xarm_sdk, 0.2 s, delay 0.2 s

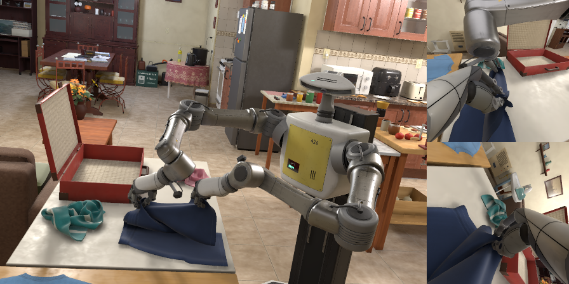R 724 -192 105, -16 -45 -88, 90 -43 5, 1, tips 18 45 132, 25 61 135, 7 63 135, -11 57 131. L 564 -43 166, -29 -54 -79, -88 48 0, 0, tips 18 -47 133, 27 -60 136, 7 -59 136, -12 -52 132. Base. Camera 1338 996 762, -58 -76 -29, -81 57 11
right.set_servo_cartesian([723.6, -192.2, 105.0, 176.6, 28.2, 62.9])
right.set_gripper_position(7)
right.move_thumb(17.8, 45.1, 132.4)
right.move_index(25.1, 61.5, 134.8)
right.move_middle(6.6, 62.8, 135.3)
right.move_ring(-11.1, 57.3, 131.5)
left.set_servo_cartesian([564.4, -42.8, 165.6, -179.8, -37.7, -119.0])
left.set_gripper_position(0)
left.move_thumb(18.0, -46.8, 133.3)
left.move_index(26.6, -60.5, 136.4)
left.move_middle(7.1, -59.3, 136.1)
left.move_ring(-11.6, -52.2, 131.7)
base.move(0.0, 0.0, 0.0)

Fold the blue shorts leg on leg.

right.set_servo_cartesian([707.6, -223.6, 114.1, 177.1, 25.5, 63.3])
right.set_gripper_position(0)
right.move_thumb(18.8, 60.1, 126.3)
right.move_index(23.1, 52.6, 131.8)
right.move_middle(6.3, 56.2, 132.4)
right.move_ring(-11.1, 57.9, 131.4)
left.set_servo_cartesian([537.2, -93.0, 185.5, -179.8, -32.9, -118.9])
left.move_thumb(19.0, -63.5, 127.0)
left.move_index(22.9, -46.6, 131.1)
left.move_middle(6.3, -51.6, 132.3)
left.move_ring(-11.6, -52.3, 131.5)
